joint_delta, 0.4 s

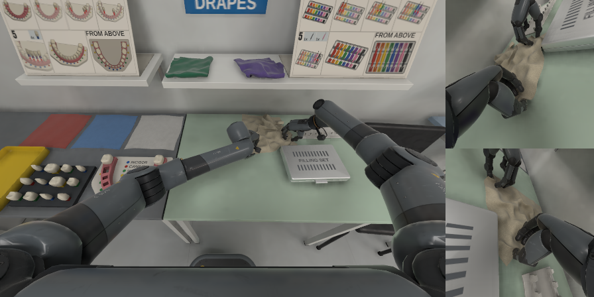R joints 50 46 -50 45 107 -54 -72, 679 -345 795, 8 -2 -100, 52 85 2, 18, tips 18 33 121, 25 67 123, 6 67 123, -13 40 62. L joints 49 8 -64 66 27 -49 35, 612 -133 794, 1 -2 -100, -81 58 -2, 19, tips 18 -33 121, 25 -68 123, 6 -68 122, -13 -40 62. Torso joints 673. Base. Head 0 52. Camera 124 1 1421, 62 0 -79, 0 -100 0

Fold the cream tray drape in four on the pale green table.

R507478509460504493476488t500505499i500493500m500495500r500501496 L500493497480495519499487t500494500i500506500m500507500r500499496 B500500500
